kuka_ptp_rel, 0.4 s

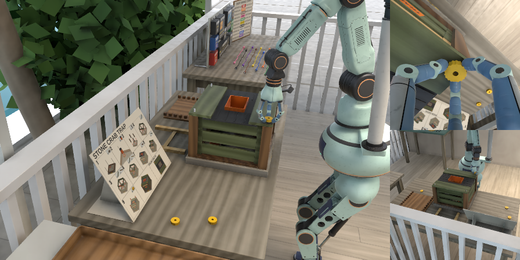R joints -26 7 127 -5 40 -68, 314 157 276, 0 -1 -100, -15 99 0, 26, tips 0 -20 145, 19 10 146, -18 11 146. Torso joints 287. Base. Camera 248 1580 951, 23 -85 -47, -96 -27 3

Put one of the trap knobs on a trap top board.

PTP_REL {A1 0.04, A2 0.01, A3 0.02, A4 0.28, A5 0.07, A6 50.78}
GRIP(11.0)
